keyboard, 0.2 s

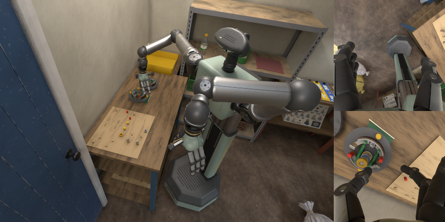R -126 958 1248, 0 100 -2, 43 -2 -90, 58, tips 0 -45 145, 23 100 132, 0 31 147, -23 102 129. L 125 626 405, 0 100 0, -52 0 86, 126, tips 0 76 145, 23 -74 147, 0 -74 147, -23 -74 147. Base. Camera 1135, 6 70 71, 100 -8 0

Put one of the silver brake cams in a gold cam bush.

R> a8 s55 q7 x18 thumb 0 5 0 middle 0 -6 0
